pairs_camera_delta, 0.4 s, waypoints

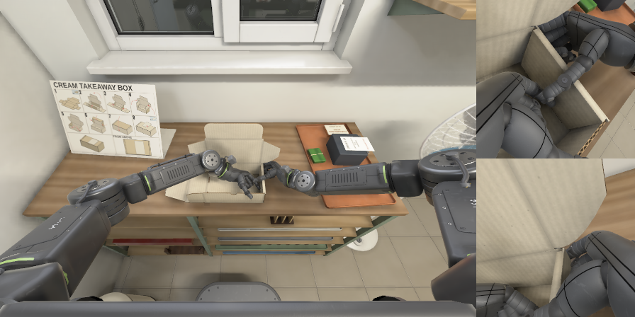R 76 56 703, -86 29 43, 16 -64 75, 52, tips 23 -4 104, 13 84 105, 5 36 62, -8 34 55, -18 33 50. L 56 119 661, 58 81 -7, -47 26 -84, 48, tips 20 2 104, 13 -80 105, 5 -37 63, -8 -34 55, -18 -33 50. Base. Head 0 52. Camera 1406, 0 -62 -78

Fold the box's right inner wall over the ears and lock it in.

R: position x=-5 y=-8 z=-8 rotation rx=-9.7 ry=-1.6 rz=+0.8 grip=-4 thumb thumb_x=-31 thumb_y=+4 thumb_z=-3 index index_x=+0 index_y=+0 index_z=+0 middle middle_x=+0 middle_y=+2 middle_z=+8 ring ring_x=+0 ring_y=+0 ring_z=-2 little little_x=+0 little_y=+0 little_z=+0 | L: position x=-7 y=+2 z=+2 rotation rx=+2.0 ry=-11.6 rz=-10.1 grip=-15 thumb thumb_x=-6 thumb_y=-10 thumb_z=+1 index index_x=+7 index_y=+1 index_z=+1 middle middle_x=+0 middle_y=+1 middle_z=-1 ring ring_x=+0 ring_y=+0 ring_z=+0 little little_x=+1 little_y=+0 little_z=+0 | base forward=+0 left=+0 turn_left=+0.0 | head pan=-0.6 tilt=-0.6
